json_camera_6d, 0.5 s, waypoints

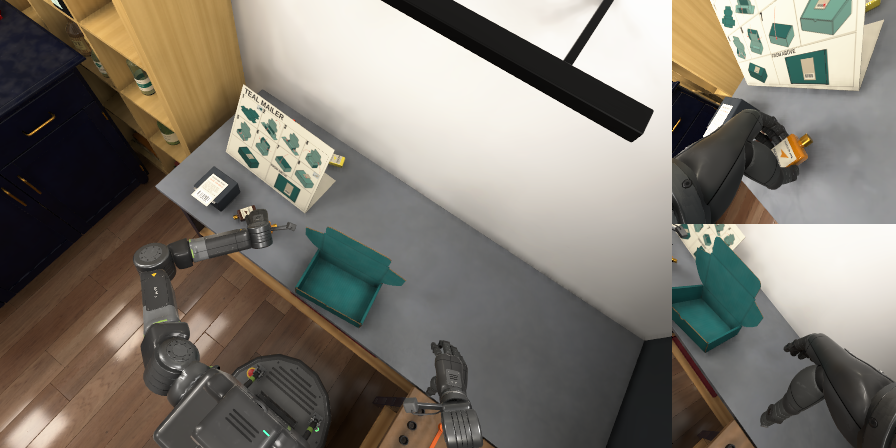R 248 369 1000, -6 30 95, 23 -92 31, 96, tips 15 -12 123, 21 104 125, 4 106 125, -13 107 122, -28 104 103. L -259 14 1418, -8 40 91, 24 90 -37, 42, tips 16 -19 124, 21 -75 125, 4 -75 125, -13 -74 122, -27 -72 109. Base. Camera 1374, 8 -40 -91
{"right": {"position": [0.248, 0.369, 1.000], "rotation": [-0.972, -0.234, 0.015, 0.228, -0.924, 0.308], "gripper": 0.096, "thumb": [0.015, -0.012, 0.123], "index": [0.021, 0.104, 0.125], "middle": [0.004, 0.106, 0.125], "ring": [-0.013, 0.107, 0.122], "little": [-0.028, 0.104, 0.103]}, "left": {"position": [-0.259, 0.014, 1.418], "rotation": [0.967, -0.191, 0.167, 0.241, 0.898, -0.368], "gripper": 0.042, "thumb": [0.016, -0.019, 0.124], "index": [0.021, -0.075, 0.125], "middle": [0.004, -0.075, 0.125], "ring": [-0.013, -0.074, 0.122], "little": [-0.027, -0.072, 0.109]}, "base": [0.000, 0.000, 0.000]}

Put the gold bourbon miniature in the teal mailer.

{"right": {"position": [0.248, 0.370, 0.999], "rotation": [-0.972, -0.233, 0.014, 0.226, -0.925, 0.306], "gripper": 0.096, "thumb": [0.015, -0.012, 0.123], "index": [0.021, 0.106, 0.125], "middle": [0.004, 0.106, 0.125], "ring": [-0.013, 0.107, 0.122], "little": [-0.028, 0.105, 0.102]}, "left": {"position": [-0.258, 0.010, 1.408], "rotation": [0.967, -0.190, 0.168, 0.241, 0.898, -0.369], "gripper": 0.027, "thumb": [0.016, -0.031, 0.122], "index": [0.021, -0.068, 0.124], "middle": [0.004, -0.072, 0.125], "ring": [-0.013, -0.071, 0.121], "little": [-0.027, -0.072, 0.109]}, "base": [0.000, 0.000, 0.000]}
